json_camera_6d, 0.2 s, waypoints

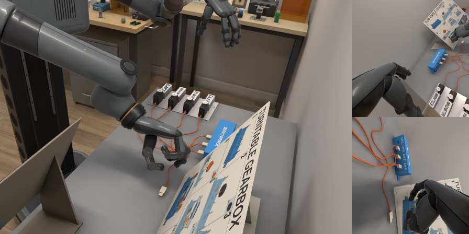R -13 122 727, 19 98 -6, 97 -18 14, 12, tips 17 27 107, 26 66 109, 6 44 75, -13 40 67. L 123 -253 984, -8 83 55, -71 -44 56, 96, tips 17 13 122, 29 -106 123, 6 -107 125, -18 -107 121. Base. Camera 564, 8 -83 -55
{"right": {"position": [-0.013, 0.122, 0.727], "rotation": [-0.124, 0.080, 0.989, 0.974, -0.183, 0.137], "gripper": 0.012, "thumb": [0.017, 0.027, 0.107], "index": [0.026, 0.066, 0.109], "middle": [0.006, 0.044, 0.075], "ring": [-0.013, 0.040, 0.067]}, "left": {"position": [0.123, -0.253, 0.984], "rotation": [-0.703, 0.342, -0.623, -0.707, -0.435, 0.558], "gripper": 0.096, "thumb": [0.017, 0.013, 0.122], "index": [0.029, -0.106, 0.123], "middle": [0.006, -0.107, 0.125], "ring": [-0.018, -0.107, 0.121]}, "base": [0.000, 0.000, 0.000]}

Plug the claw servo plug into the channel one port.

{"right": {"position": [-0.024, 0.151, 0.727], "rotation": [-0.055, 0.088, 0.995, 0.988, -0.142, 0.067], "gripper": 0.012, "thumb": [0.017, 0.027, 0.107], "index": [0.025, 0.067, 0.109], "middle": [0.006, 0.044, 0.074], "ring": [-0.013, 0.040, 0.066]}, "left": {"position": [0.123, -0.253, 0.984], "rotation": [-0.703, 0.343, -0.623, -0.707, -0.435, 0.558], "gripper": 0.096, "thumb": [0.017, 0.013, 0.122], "index": [0.029, -0.106, 0.123], "middle": [0.006, -0.107, 0.125], "ring": [-0.018, -0.107, 0.121]}, "base": [0.000, 0.000, 0.000]}
